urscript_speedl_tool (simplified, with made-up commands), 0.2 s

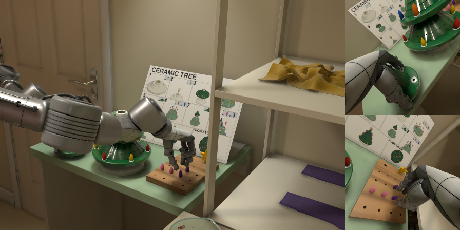R 39 586 1094, 14 99 -3, 77 -9 63, 18, tips 16 33 134, 26 68 136, 7 68 135, -11 43 71. L -341 623 1270, 5 100 -4, -82 2 -57, 96, tips 9 6 133, 25 -104 136, 6 -108 135, -11 -105 131. Base. Camera 655, 1 36 93, 100 -2 0

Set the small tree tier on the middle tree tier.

right: speedl(in_tool([0.000, 0.000, 0.000, 0.00, 0.00, 0.00]), a=5)
right: rq_move(210)
right: set_thumb([0.000, 0.000, 0.000])
right: set_index([0.000, 0.000, 0.000])
right: set_middle([0.000, 0.000, 0.000])
right: set_ring([0.000, 0.000, 0.000])
left: speedl(in_tool([0.008, -0.003, -0.076, 0.00, 0.00, 0.00]), a=5)
left: rq_move(55)
left: set_thumb([0.000, 0.000, 0.000])
left: set_index([0.000, 0.000, 0.000])
left: set_middle([0.000, 0.000, 0.000])
left: set_ring([0.000, 0.000, 0.000])
set_base([0.000, 0.000, 0.00])
